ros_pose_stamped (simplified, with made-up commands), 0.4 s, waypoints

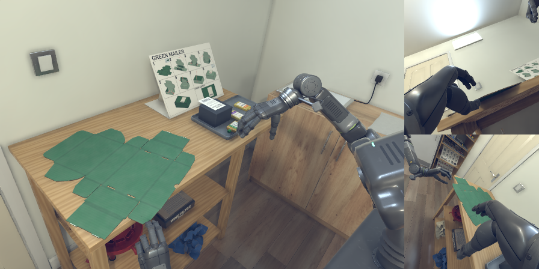R 509 -216 1044, 8 17 -98, 41 89 19, 96, tips 15 -12 123, 21 106 124, 4 106 125, -13 107 122, -28 104 102. L 504 197 872, 96 -27 -10, -10 2 -99, 33, tips 15 -23 125, 24 -71 125, 6 -71 125, -10 -40 66, -22 -39 60. Base. Camera 99 435 1531, 60 -57 -56, -64 -76 9
right_pose: {position: {x: 0.5091, y: -0.2156, z: 1.0443}, orientation: {x: 0.215, y: 0.972, z: 0.091, w: 0.022}}
right_gripper: {position: 0.0960}
right_thumb: {thumb_x: 0.0150, thumb_y: -0.0121, thumb_z: 0.1230}
right_index: {index_x: 0.0211, index_y: 0.1057, index_z: 0.1242}
right_middle: {middle_x: 0.0040, middle_y: 0.1064, middle_z: 0.1253}
right_ring: {ring_x: -0.0125, ring_y: 0.1068, ring_z: 0.1216}
right_little: {little_x: -0.0281, little_y: 0.1044, little_z: 0.1022}
left_pose: {position: {x: 0.5040, y: 0.1974, z: 0.8716}, orientation: {x: -0.450, y: 0.590, z: -0.534, w: 0.405}}
left_gripper: {position: 0.0334}
left_thumb: {thumb_x: 0.0148, thumb_y: -0.0226, thumb_z: 0.1245}
left_index: {index_x: 0.0236, index_y: -0.0712, index_z: 0.1252}
left_middle: {middle_x: 0.0060, middle_y: -0.0708, middle_z: 0.1249}
left_ring: {ring_x: -0.0099, ring_y: -0.0403, ring_z: 0.0659}
left_little: {little_x: -0.0218, little_y: -0.0391, little_z: 0.0598}
base: {forward: 0.0000, left: 0.0000, turn_left: 0.000}

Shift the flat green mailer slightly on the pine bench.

right_pose: {position: {x: 0.5094, y: -0.2155, z: 1.0440}, orientation: {x: 0.215, y: 0.972, z: 0.091, w: 0.022}}
right_thumb: {thumb_x: 0.0149, thumb_y: -0.0120, thumb_z: 0.1231}
right_index: {index_x: 0.0211, index_y: 0.1056, index_z: 0.1243}
right_middle: {middle_x: 0.0039, middle_y: 0.1063, middle_z: 0.1253}
right_ring: {ring_x: -0.0126, ring_y: 0.1067, ring_z: 0.1216}
right_little: {little_x: -0.0282, little_y: 0.1043, little_z: 0.1022}
left_pose: {position: {x: 0.5265, y: 0.1872, z: 0.8636}, orientation: {x: -0.449, y: 0.595, z: -0.532, w: 0.401}}
left_gripper: {position: 0.0335}
left_thumb: {thumb_x: 0.0148, thumb_y: -0.0218, thumb_z: 0.1243}
left_index: {index_x: 0.0237, index_y: -0.0706, index_z: 0.1254}
left_middle: {middle_x: 0.0060, middle_y: -0.0706, middle_z: 0.1251}
left_ring: {ring_x: -0.0107, ring_y: -0.0404, ring_z: 0.0661}
left_little: {little_x: -0.0214, little_y: -0.0384, little_z: 0.0598}
base: {forward: 0.0001, left: -0.0002, turn_left: 0.000}
